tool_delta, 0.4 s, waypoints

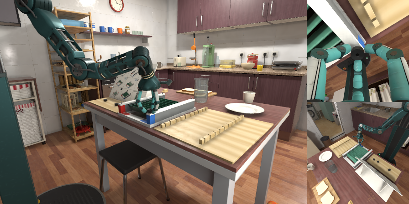R -21 237 747, 0 100 -1, -38 -1 -92, 32, tips 0 -24 153, 21 12 152, -21 12 153. Base. Camera 322, -1 26 97, 100 2 0

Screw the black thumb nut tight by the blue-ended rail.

R500499499501499443499i500500500m499501501 B500500500
